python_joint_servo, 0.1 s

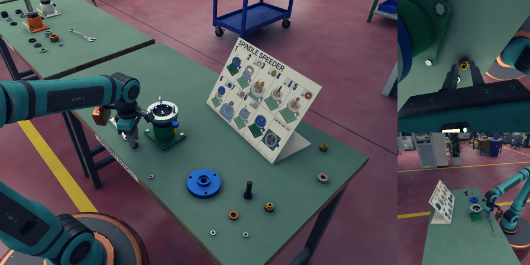R joints -21 -20 134 0 66 -113, 395 126 32, 0 0 -100, -72 -69 0, 28. Camera 118 -678 789, 43 61 -66, 82 -58 -1
arm.servo_j([-0.361, -0.357, 2.338, 0.000, 1.160, -1.976])
arm.gripper.move(0.028)

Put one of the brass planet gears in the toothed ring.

arm.servo_j([-0.361, -0.355, 2.344, 0.000, 1.151, -1.975])
